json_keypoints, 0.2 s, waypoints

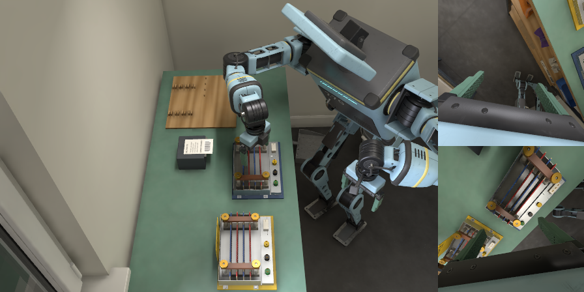R 545 -50 197, 0 -1 -100, -99 -14 0, 110. L 429 317 201, -1 0 -100, 0 -100 0, 110. Base. Camera 1243 713 1445, -38 -53 -76, -76 64 -7
{"right": {"points": [544.8, -48.7, 316.9, 609.5, -40.6, 197.0, 480.8, -59.2, 196.8]}, "left": {"points": [430.0, 317.3, 320.6, 429.2, 251.7, 201.0, 429.1, 381.7, 200.3]}, "base": [0.0, 0.0, 0.000]}

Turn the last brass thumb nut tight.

{"right": {"points": [504.1, -30.3, 333.5, 563.1, -2.4, 213.6, 446.2, -59.3, 213.4]}, "left": {"points": [429.2, 316.7, 321.7, 429.1, 251.7, 201.8, 429.0, 381.7, 201.7]}, "base": [-0.1, 0.4, 0.000]}
